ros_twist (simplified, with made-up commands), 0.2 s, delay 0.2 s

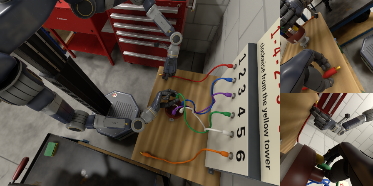R 563 15 939, 91 41 -4, -40 91 11, 10, tips 10 34 124, 25 58 126, 6 60 127, -10 43 56, -22 41 51. L 468 214 815, -8 -1 -100, -9 100 0, 27, tips 15 -26 124, 24 -68 125, 7 -68 125, -10 -40 66, -21 -39 59. Base. Camera 546 -274 1586, -24 37 -90, 95 30 -13

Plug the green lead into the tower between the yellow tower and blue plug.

right_twist: {linear: {x: 0.000, y: 0.000, z: 0.000}, angular: {x: 0.00, y: 0.00, z: 0.00}}
right_gripper: {position: 0.000}
right_thumb: {thumb_x: 0.000, thumb_y: 0.000, thumb_z: 0.000}
right_index: {index_x: 0.000, index_y: 0.000, index_z: 0.000}
right_middle: {middle_x: 0.000, middle_y: 0.000, middle_z: 0.000}
right_ring: {ring_x: 0.000, ring_y: 0.000, ring_z: 0.000}
right_little: {little_x: 0.000, little_y: 0.000, little_z: 0.000}
left_twist: {linear: {x: 0.000, y: 0.000, z: 0.000}, angular: {x: 0.00, y: 0.00, z: 0.00}}
left_gripper: {position: 0.028}
left_thumb: {thumb_x: 0.000, thumb_y: 0.000, thumb_z: 0.000}
left_index: {index_x: 0.000, index_y: 0.000, index_z: 0.000}
left_middle: {middle_x: 0.000, middle_y: 0.000, middle_z: 0.000}
left_ring: {ring_x: 0.000, ring_y: 0.000, ring_z: 0.000}
left_little: {little_x: 0.000, little_y: 0.000, little_z: 0.000}
cmd_vel: {linear: {x: 0.000, y: 0.000}, angular: {z: 0.00}}
